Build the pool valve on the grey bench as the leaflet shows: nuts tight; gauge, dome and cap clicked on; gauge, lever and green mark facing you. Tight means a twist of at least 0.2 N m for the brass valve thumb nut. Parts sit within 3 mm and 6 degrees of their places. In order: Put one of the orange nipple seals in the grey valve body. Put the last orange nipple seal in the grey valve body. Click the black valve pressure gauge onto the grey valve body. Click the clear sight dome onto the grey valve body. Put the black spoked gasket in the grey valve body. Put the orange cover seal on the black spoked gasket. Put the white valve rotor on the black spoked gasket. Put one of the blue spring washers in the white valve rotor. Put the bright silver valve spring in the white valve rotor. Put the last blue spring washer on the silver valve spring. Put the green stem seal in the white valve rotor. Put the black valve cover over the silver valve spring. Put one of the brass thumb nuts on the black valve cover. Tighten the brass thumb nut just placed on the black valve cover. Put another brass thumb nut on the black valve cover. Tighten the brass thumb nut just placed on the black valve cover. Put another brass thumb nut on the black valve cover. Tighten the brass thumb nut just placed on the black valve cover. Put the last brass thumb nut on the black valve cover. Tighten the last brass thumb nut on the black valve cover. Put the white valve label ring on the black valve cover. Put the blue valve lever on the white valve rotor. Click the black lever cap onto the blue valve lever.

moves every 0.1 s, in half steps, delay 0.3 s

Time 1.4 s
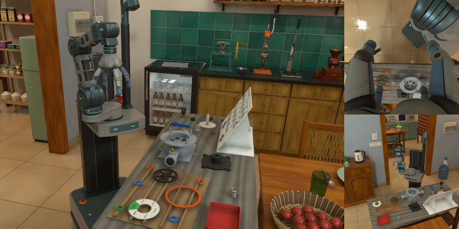C520 R432594592500600500585500553160t500407658i593500658m500593658r407500658e384554640

hold
R500494500
R500480500e500482500
R500464500e500464500
R500456500e500454500
R500458500e500456500
R500466500e498460501
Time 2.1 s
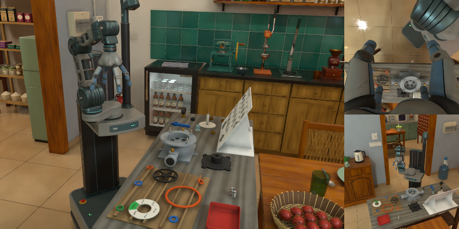C520 R432591592500600500585500553160t500407658i593500658m500593658r407500658e384553640

R500482500e498478501
hold
hold
hold
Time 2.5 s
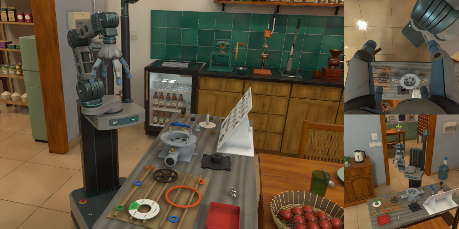C520 R432582592500600500585500553160t500407658i593500658m500593658r407500658e384544640

hold
B500500499
B501500493
B503500484
B504500474
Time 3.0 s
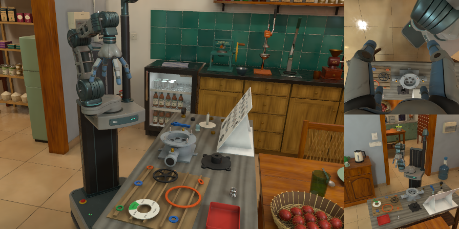C520 R432582592500600500585500553160t500407658i593500658m500593658r407500658e384543640

B505500466
B507500458
B508500450
R499500499 B509500443
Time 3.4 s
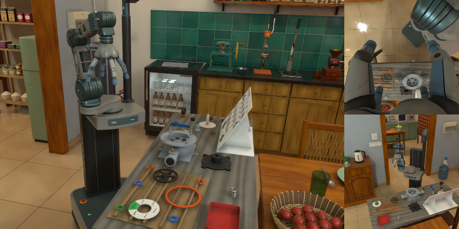C520 R428582590500600500588500548160t500407658i593500658m500593658r407500658e383543640

B510499437
B511499432
B512499428
B513499425
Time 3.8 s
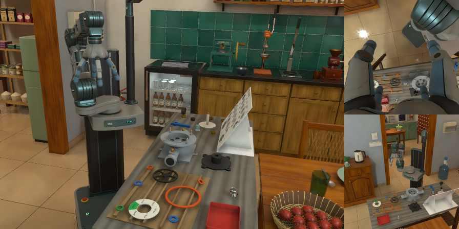C520 R417582585500600500593500536160t500407658i593500658m500593658r407500658e380543641

B513499422
B513499420
B513499420
B513499421
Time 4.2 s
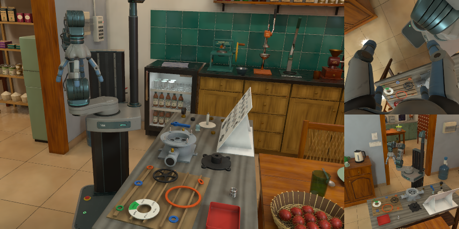C520 R396582580500600500599500511160t500407658i593500658m500593658r407500658e375543643

B513499423
B512499425
B511499429
B511499435
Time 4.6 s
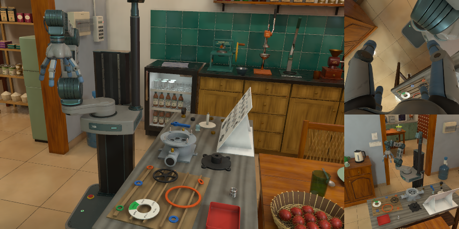C520 R378582580500600500599500489160t500407658i593500658m500593658r407500658e370543647

B510499441
B509499447
B508499454
B506499462
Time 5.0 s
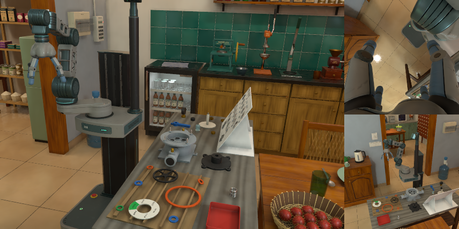C520 R358582584500600500594500466160t500407658i593500658m500593658r407500658e366543651

B504500470
B503500478
B502500487
R502500498 B502500497
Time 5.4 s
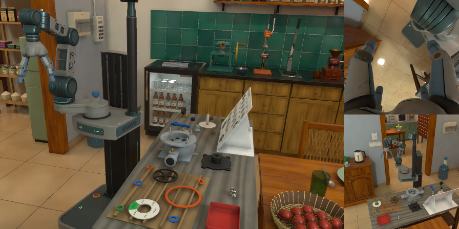C520 R347582589500600500588500453160t500407658i593500658m500593658r407500658e364543654

B504500508
B509500520
B516500534
B521501545
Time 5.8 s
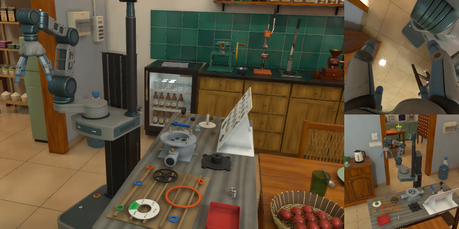C520 R345582590500600500587500450160t500407658i593500658m500593658r407500658e364543655

B526501555
R502500498 B530501562
B533502569
B536502576
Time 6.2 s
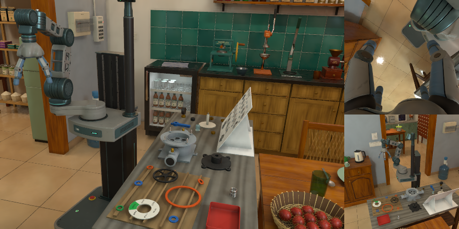C520 R349582577500600500592500460160t500407658i593500658m500593658r407500658e361543645

B537503577
B537503577
B537503575
B535503570
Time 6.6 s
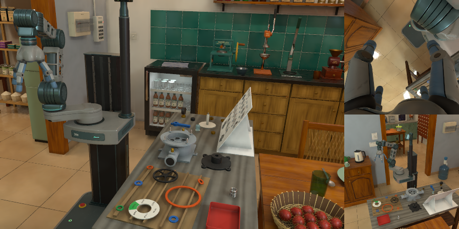C520 R358582555500600500597500478160t500407658i593500658m500593658r407500658e357543622

B532502565
B528502556
B524502548
B519501538
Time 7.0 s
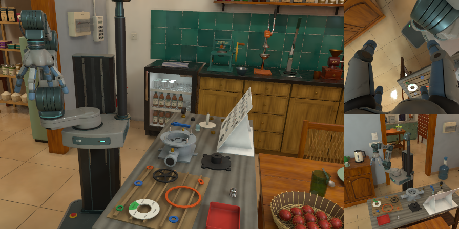C520 R378582529500600500600500503160t500407658i593500658m500593658r407500658e359543597

R499500502 B513501525
B507501513
R496498502 B503501506
B501501507
